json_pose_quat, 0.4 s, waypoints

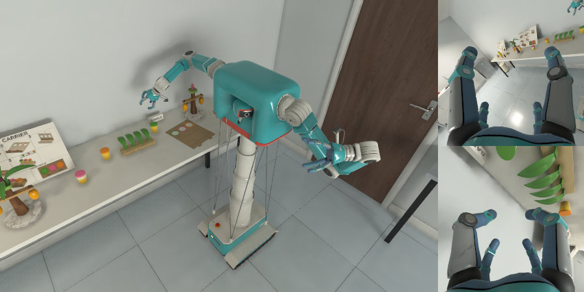R 326 -626 286, 34 -57 -75, 94 23 26, 65, tips 0 -39 123, 39 0 123, 0 39 123, -39 0 123. L 188 468 522, 72 -69 -14, -66 -73 21, 126, tips 0 73 123, 73 0 123, 0 -73 123, -73 0 123. Base. Camera 923 819 1163, -50 -59 -64, -77 63 2
{"right": {"position": [0.326, -0.626, 0.286], "rotation": [0.338, 0.610, 0.708, -0.110], "gripper": 0.065, "thumb": [0.000, -0.039, 0.123], "index": [0.039, 0.000, 0.123], "middle": [0.000, 0.039, 0.123], "ring": [-0.039, 0.000, 0.123]}, "left": {"position": [0.188, 0.468, 0.522], "rotation": [0.309, 0.725, -0.204, 0.580], "gripper": 0.126, "thumb": [0.000, 0.073, 0.123], "index": [0.073, 0.000, 0.123], "middle": [0.000, -0.073, 0.123], "ring": [-0.073, 0.000, 0.123]}, "base": [0.000, 0.000, 0.000]}

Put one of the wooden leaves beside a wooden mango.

{"right": {"position": [0.331, -0.629, 0.274], "rotation": [0.304, 0.744, 0.593, -0.041], "index": [0.040, 0.000, 0.123]}}
